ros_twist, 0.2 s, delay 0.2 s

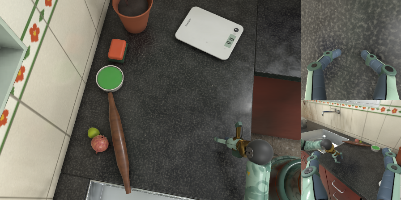R 331 -69 1179, 18 98 -7, 97 -16 17, 83, tips 0 -50 96, 0 49 97. L 335 230 878, 52 5 -85, -51 -79 -35, 27, tips 0 19 96, 0 -19 97. Camera 296 502 1733, 31 -17 -93, -57 -82 -4

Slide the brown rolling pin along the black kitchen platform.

right_twist: {linear: {x: 0.002, y: 0.001, z: -0.001}, angular: {x: 0.00, y: 0.00, z: 0.00}}
right_gripper: {position: 0.083}
right_thumb: {thumb_x: 0.000, thumb_y: 0.000, thumb_z: 0.000}
right_index: {index_x: 0.000, index_y: 0.000, index_z: 0.000}
left_twist: {linear: {x: 0.072, y: 0.168, z: 0.087}, angular: {x: 0.00, y: 0.01, z: 0.12}}
left_gripper: {position: 0.058}
left_thumb: {thumb_x: 0.000, thumb_y: 0.000, thumb_z: 0.000}
left_index: {index_x: 0.000, index_y: 0.000, index_z: 0.000}
